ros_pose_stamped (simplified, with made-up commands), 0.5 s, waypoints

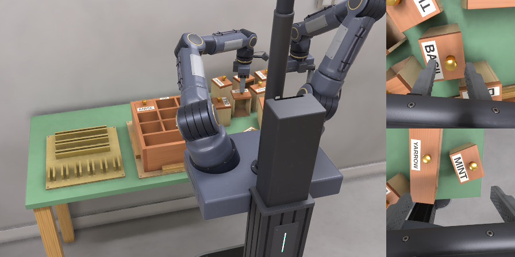R 320 -258 245, 0 0 -100, 1 -100 0, 110. L 529 -128 135, 0 1 -100, -94 35 0, 40. Base. Camera -1039 509 1147, 78 -21 -59, -26 -97 0
right_pose: {position: {x: 0.3198, y: -0.2577, z: 0.2446}, orientation: {x: 1.000, y: 0.004, z: -0.001, w: 0.000}}
right_gripper: {position: 0.1100}
left_pose: {position: {x: 0.5289, y: -0.1280, z: 0.1354}, orientation: {x: -0.571, y: 0.821, z: 0.003, w: 0.001}}
left_gripper: {position: 0.0396}
base: {forward: 0.0000, left: 0.0000, turn_left: 0.000}

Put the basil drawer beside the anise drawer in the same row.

right_pose: {position: {x: 0.3196, y: -0.2578, z: 0.2446}, orientation: {x: 1.000, y: 0.004, z: -0.001, w: 0.001}}
left_pose: {position: {x: 0.5289, y: -0.1277, z: 0.1151}, orientation: {x: -0.571, y: 0.821, z: 0.002, w: 0.002}}
base: {forward: 0.0001, left: 0.0000, turn_left: 0.000}
